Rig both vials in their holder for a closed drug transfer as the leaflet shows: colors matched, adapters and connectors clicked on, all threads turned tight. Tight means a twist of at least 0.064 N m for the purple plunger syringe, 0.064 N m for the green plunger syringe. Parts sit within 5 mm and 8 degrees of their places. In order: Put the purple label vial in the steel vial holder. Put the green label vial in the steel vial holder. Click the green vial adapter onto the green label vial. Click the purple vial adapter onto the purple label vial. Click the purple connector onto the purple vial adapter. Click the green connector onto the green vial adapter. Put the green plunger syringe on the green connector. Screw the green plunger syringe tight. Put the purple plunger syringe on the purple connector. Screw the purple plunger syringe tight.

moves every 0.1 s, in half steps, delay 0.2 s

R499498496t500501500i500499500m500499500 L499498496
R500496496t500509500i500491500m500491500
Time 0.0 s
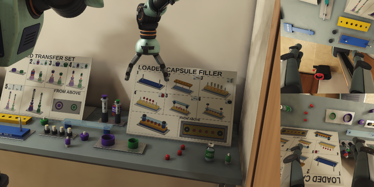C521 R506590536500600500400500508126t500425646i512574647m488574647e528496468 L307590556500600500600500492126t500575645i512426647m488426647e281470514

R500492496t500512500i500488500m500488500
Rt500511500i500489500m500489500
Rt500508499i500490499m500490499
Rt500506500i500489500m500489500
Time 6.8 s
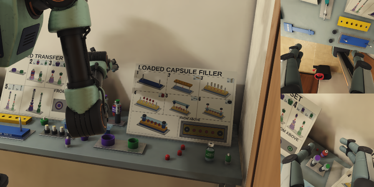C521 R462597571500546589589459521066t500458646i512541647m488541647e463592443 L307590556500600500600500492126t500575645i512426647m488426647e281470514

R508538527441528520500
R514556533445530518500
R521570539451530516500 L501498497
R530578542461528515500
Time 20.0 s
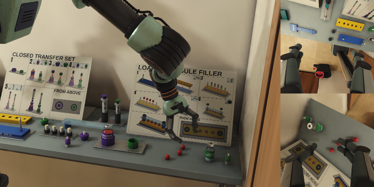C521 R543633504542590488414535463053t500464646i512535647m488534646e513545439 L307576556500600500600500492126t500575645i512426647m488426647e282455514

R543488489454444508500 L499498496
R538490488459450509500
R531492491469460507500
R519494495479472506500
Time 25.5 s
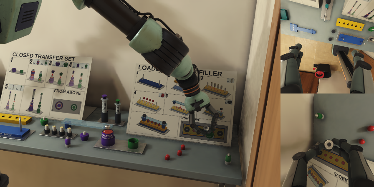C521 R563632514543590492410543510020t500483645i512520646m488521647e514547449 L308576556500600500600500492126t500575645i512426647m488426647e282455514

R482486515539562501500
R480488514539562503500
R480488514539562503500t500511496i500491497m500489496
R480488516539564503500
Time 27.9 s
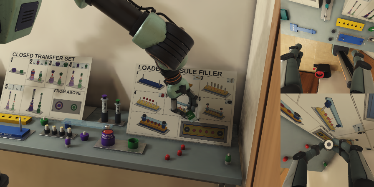C521 R546623532540589520577455545021t500482646i512520647m488521647e516543446 L307576556500600500600500492126t500575645i512426647m488426647e281455514

B496517494
B492531489
B490542485
B487552482
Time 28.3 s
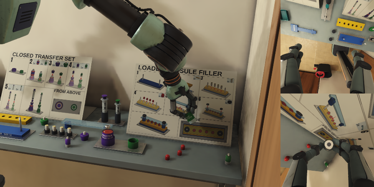C521 R544624530540590519578456544021t500482646i512520647m488521647e513543444 L306576557499600500600501491126t500575645i512426647m488426647e279455514

B486559480
B484563479
B484566477
B484566477
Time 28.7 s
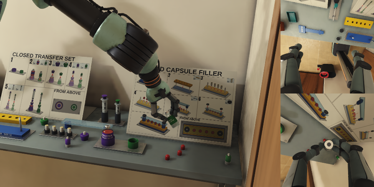C521 R524622518542589517580455540021t500482646i512520647m488521647e493543435 L287576557500600500599500486126t500575645i512426647m488426647e261456516

B486561478
B487555481
B489547483
B490537487
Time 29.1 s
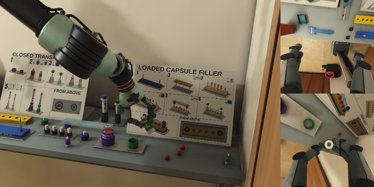C521 R502622506542589515582455535021t500482646i512520647m488521647e464543425 L268576560500600500598500479126t500575645i512426647m488426647e240455520

B493525491
R508504497501500502500 B497512496
R509504497
hold
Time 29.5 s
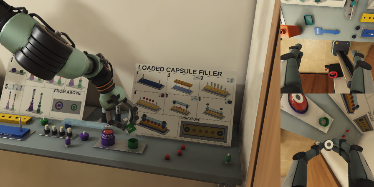C521 R488622500543589513583455532021t500482646i512520647m488521647e447543419 L257577562500600500597500476126t500575645i512426647m488426647e226455524

hold
hold
hold
hold
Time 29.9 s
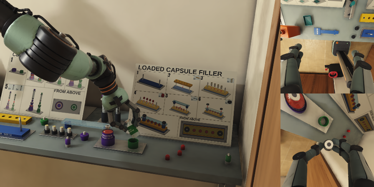C521 R491623500542590513584456532021t500482646i512520647m488521647e446543419 L259576562499600500597500476126t500575645i512426647m488426647e226455524

hold
hold
hold
hold
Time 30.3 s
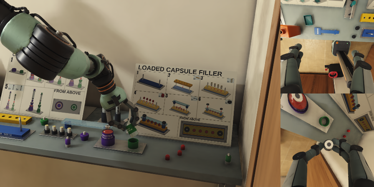C521 R489622499543589513584455532021t500482646i512520647m488521647e446543419 L258576561500600500597500476126t500575645i512426647m488426647e225455524

R497496503507512502500
R494494507516528503500
R492492512525544506500
R491494516531554508500
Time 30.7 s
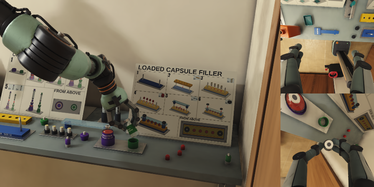C521 R490623500542589514586455526021t500482646i512520647m488521647e446543419 L258576562500600500597500476126t500575645i512426647m488426647e226455524

R492494520533558509500
R492496520535562508500
R492496520535562508500
R494498517535562508500t500512496i500490497m500487496
